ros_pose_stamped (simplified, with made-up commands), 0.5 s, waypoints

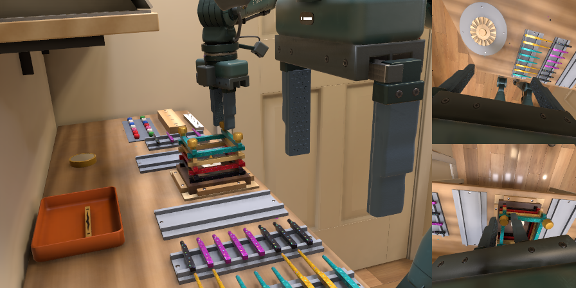R 466 -305 97, 0 0 -100, -32 95 0, 27. L 532 207 201, 0 0 -100, 0 -100 0, 110. Base. Camera 695 470 322, -25 -91 -32, -96 28 -6
right_pose: {position: {x: 0.4658, y: -0.3049, z: 0.0966}, orientation: {x: -0.162, y: 0.987, z: 0.000, w: 0.000}}
right_gripper: {position: 0.0269}
left_pose: {position: {x: 0.5324, y: 0.2068, z: 0.2010}, orientation: {x: -1.000, y: -0.001, z: -0.001, w: 0.000}}
left_gripper: {position: 0.1100}
base: {forward: 0.0000, left: 0.0000, turn_left: 0.000}

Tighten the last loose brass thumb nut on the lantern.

right_pose: {position: {x: 0.4659, y: -0.3045, z: 0.0965}, orientation: {x: -0.203, y: 0.979, z: 0.000, w: 0.000}}
right_gripper: {position: 0.0089}
left_pose: {position: {x: 0.5325, y: 0.2069, z: 0.2014}, orientation: {x: -1.000, y: -0.001, z: -0.001, w: 0.000}}
base: {forward: -0.0001, left: -0.0003, turn_left: 0.000}
